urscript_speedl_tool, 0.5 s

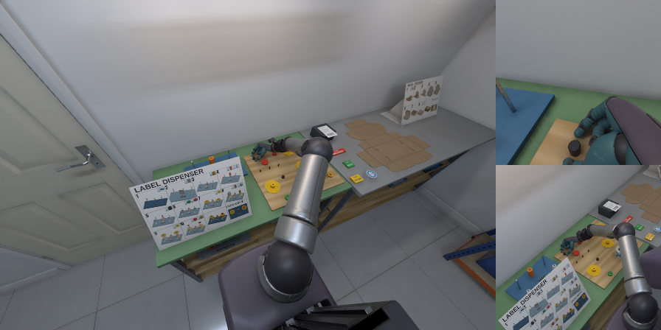R 41 739 724, -61 74 -28, -42 0 91, 17, tips 15 24 125, 15 69 126, 6 44 70, -10 41 62, -21 40 57. Base. Camera 764, 0 75 67, 100 0 0

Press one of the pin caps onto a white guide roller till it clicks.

speedl(in_tool([0.028, 0.000, -0.033, 0.00, 0.00, 0.00]), a=5)
rq_move(209)
set_thumb([0.000, 0.003, 0.000])
set_index([0.001, -0.002, 0.000])
set_middle([0.000, 0.000, 0.005])
set_ring([0.000, -0.001, 0.005])
set_little([0.000, -0.001, 0.002])
set_base([0.000, 0.000, 0.000])
